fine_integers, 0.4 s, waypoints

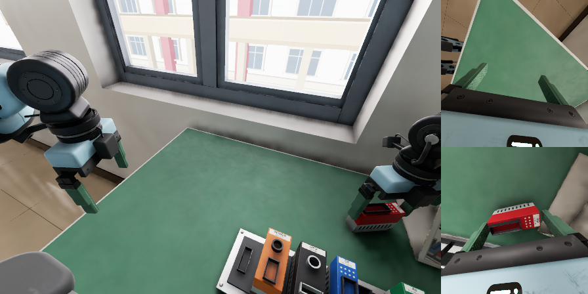R 599 -181 65, 0 1 -100, 48 -87 -1, 110. L 365 359 143, 1 -1 -100, 93 36 0, 110. Base. Camera 220 37 435, 73 34 -60, 42 -91 0
59930,-18134,6507,-30356,-7839,48,11000,36539,35909,14293,17741,25799,-29,10954,0,0,0

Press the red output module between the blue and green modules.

59929,-18123,6512,-30355,-7840,54,6044,36540,35909,14291,17742,25800,-28,10954,0,-6,-2
